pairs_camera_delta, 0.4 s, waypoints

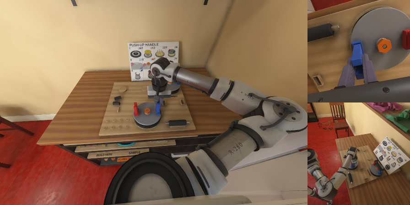R 25 11 576, -1 67 74, -100 4 -4, 15. Base. Head -4 49. Camera 568, 0 -66 -75

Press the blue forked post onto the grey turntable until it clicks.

position x=+0 y=+7 z=+8 rotation rx=+0.1 ry=+0.0 rz=+0.0 grip=-15 | base forward=+0 left=+0 turn_left=+0.0
